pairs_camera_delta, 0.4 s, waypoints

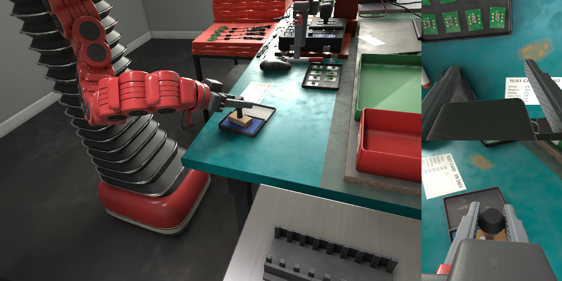R 86 -100 713, 77 -1 63, 56 46 -69, 28. L 270 -279 827, 13 77 63, -40 62 -68, 80. Camera 450, -13 -77 -62

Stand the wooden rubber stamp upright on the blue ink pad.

R: position x=+0 y=+0 z=+0 rotation rx=+0.0 ry=+0.0 rz=+0.1 grip=+22 | L: position x=+0 y=+0 z=+0 rotation rx=+0.0 ry=+0.0 rz=+0.1
